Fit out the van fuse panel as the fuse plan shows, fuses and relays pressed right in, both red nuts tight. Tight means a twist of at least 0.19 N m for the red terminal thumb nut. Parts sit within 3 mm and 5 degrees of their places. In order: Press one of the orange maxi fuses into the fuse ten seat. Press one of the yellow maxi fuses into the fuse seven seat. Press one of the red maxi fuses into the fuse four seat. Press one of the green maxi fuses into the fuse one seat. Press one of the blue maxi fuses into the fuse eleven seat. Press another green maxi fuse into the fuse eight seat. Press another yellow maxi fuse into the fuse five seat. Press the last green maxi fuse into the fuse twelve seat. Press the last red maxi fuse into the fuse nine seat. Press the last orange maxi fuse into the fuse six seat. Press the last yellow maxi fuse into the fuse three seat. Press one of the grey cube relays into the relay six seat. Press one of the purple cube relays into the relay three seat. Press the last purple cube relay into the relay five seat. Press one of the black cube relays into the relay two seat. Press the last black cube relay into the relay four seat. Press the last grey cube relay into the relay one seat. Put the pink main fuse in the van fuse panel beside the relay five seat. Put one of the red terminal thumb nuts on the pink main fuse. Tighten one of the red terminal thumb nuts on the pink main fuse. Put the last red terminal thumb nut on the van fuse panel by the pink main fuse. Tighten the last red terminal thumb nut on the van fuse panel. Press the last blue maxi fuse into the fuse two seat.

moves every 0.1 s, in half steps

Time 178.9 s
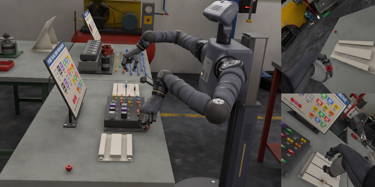C520 R491636736500600500400500496023t514528624i524566625m506565625r490540566l478539560e566597801 L514653584500600500557500582016t515468624i524438626m506436625r490458556l478459551e576614538

L487500612502496500500e391478553
L489500610502496498500e392448561
L489500608500496498500e396440569
L489500608500496500500e404444580
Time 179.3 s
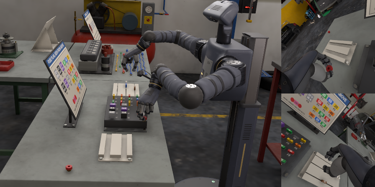C520 R491636737500600500400500496023t514528624i524566625m506565625r490540566l478539560e566597801 L511653608500600500554500584016t515468624i524438626m506436625r490458556l478459551e553606551

L489498608500496500500e411452591
L489498608502496500500e424456598
L489500610502496500500e432448605
L489498608e443442612
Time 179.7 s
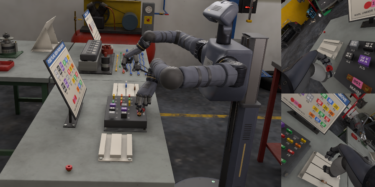C520 R491636736500600500400500496023t514528624i524566625m506565625r490540566l478539560e566598801 L510653629500600500552500586016t515468624i524438626m506436625r490458556l478459551e536595573

L489498606500498500500e455438615
L490500600e469440612
L490502583502498500500e481456594
L493504565e489480569
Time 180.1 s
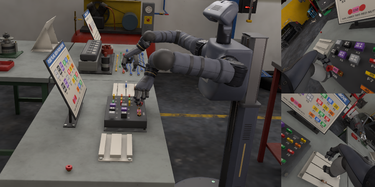C520 R491636737500600500400500496023t514528624i524566625m506565625r490540566l478539560e566597801 L507654652500600500550500587016t515468624i524438626m506436625r490458556l478459551e529584597

L496508541
L498512522
L499512508
L500508502
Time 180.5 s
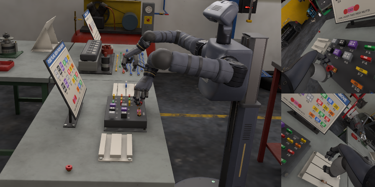C520 R491636737500600500400500496023t514528624i524566625m506565625r490540566l478539560e566598801 L507656657500600500550500586016t515468624i524438626m506436625r490458556l478459551e528584603

L500504500
hold
hold
L498508502
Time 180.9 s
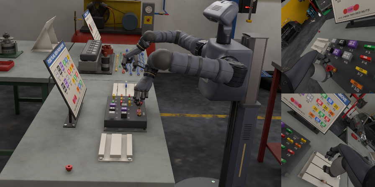C520 R491636737500600500400500496023t514528624i524566625m506565625r490540566l478539560e566598801 L507656657500600500550500586016t515468624i524438626m506436625r490458556l478459551e528585603

L494514503
L496516502
L498514500
L500508500
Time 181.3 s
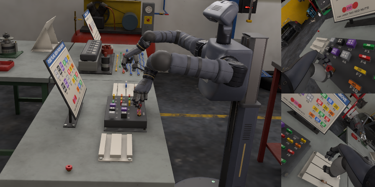C520 R491636737500600500400500496023t514528624i524566625m506565625r490540566l478539560e566598801 L506660657500600500550500586016t515468624i524438626m506436625r490458556l478459551e527587604

hold
hold
L500504500
L500506498
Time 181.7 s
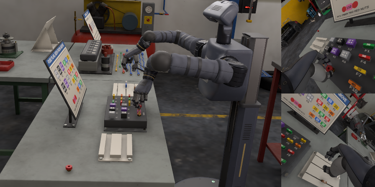C520 R491636737500600500400500496023t514528624i524566625m506565625r490540566l478539560e566598801 L506660657500600500550500586016t515468624i524438626m506436625r490458556l478459551e527587604

hold
L502500498500504500500
L500498500500526500500
L500496500500552500500
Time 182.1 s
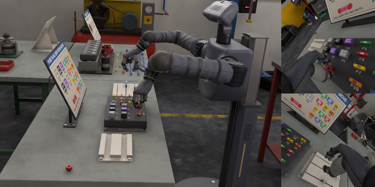C520 R491636737500600500400500496023t514528624i524566625m506565625r490540566l478539560e566598801 L506661657500600500562500579016t515468624i523438625m506436625r490458556l478459551e527587602

L500496498500578500500e513472452
L500498498500596500500
L498498498500602500500e526474423
L498498498502604500500
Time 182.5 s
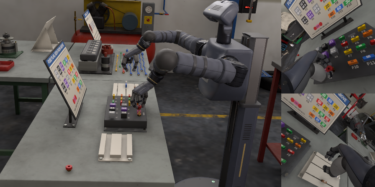C520 R491636737500600500400500496023t514528624i524566625m506565625r490540566l478539560e566597801 L506661657501600499598499520016t515469624i523439625m506437625r490458556l478459551e531582590

L498496498502604500500m501507498r499499499e541484407
L498498498502604502500
L498498500502602502500e541486431
L498498500502596500500
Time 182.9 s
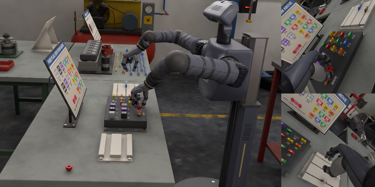C520 R491636736500600500400500496023t514528624i524566625m506565625r490540566l478539560e566597801 L507661657500600499589499454016t515469624i523439625m507437625r490457556l478459551e539579572

L496498500502576500500
L496498500502556500500e513456507
L496498500502544500500
L496496502500540500500
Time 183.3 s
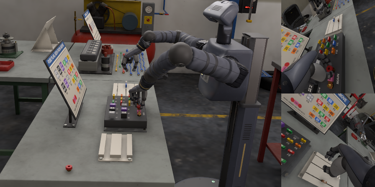C520 R491636737500600500400500496023t514528624i524566625m506565625r490540566l478539560e566598801 L507661657500600499558499418016t516469624i523439625m507438625r490457556l478459551e542571572

L494496503500540500500e498510496
L494498503502542500500e495564468
L496498502502548500500e496598456
L496498502502552500500t498481494m499505497e496606464
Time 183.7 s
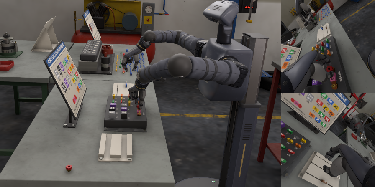C520 R491636736500600500400500496023t514528624i524566625m506565625r490540566l478539560e566597801 L507661657500600499524499403016t516470625i523439625m507438625r490457556l478459551e542581567

L496496502502554500500t498484495i499507498m499504498e492600485
L496496502502558500500t499493498i500503499m500502499
L496498502502558498500t500501500i500499500m501500500
L496498502502520498500t500502500i500498500m501498500
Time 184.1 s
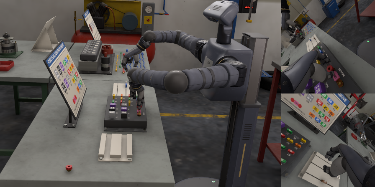C520 R491636737500600500400500496023t514528624i524566625m506565625r490540566l478539560e566597801 L506661657500600500484500401019t518472625i524438626m507438625r490457556l478459551e540597566

L496498502500470500500t499503500i499497500m500497500
L500498502500444500500t499503500i499496500m500495500e515448484
L502498500500440500500t498505499i500494499m500494500r500501504l500500502
L500498500500442500500t499503500i500495500l500501503
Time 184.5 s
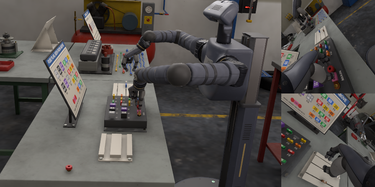C520 R491636736500600500400500496023t514528624i524566625m506565625r490540566l478539560e566597801 L506660657500600500518500402027t516475625i523434625m507433625r490457556l478459551e542589565

L500500502500444500500t499501500r500502507l501502506e505432514
L502500502500446498500t499499500r500500504e502428524
L502500500500448498500r500499503l500500503
L502500500500448500500r500500502l500500502
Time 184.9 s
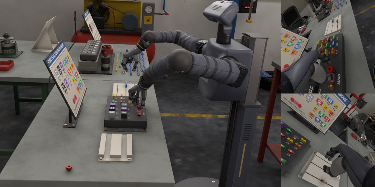C520 R491636737500600500400500496023t514528624i524566625m506565625r490540566l478539560e566598801 L506660657500600499559499419031t515476624i523430626m507430625r490458563l478460557e542577568

L500500498500444500500
L498500498500428500500
L498500500500412500500m499500500r500501501l501500501e473526531
L500498504500402502500
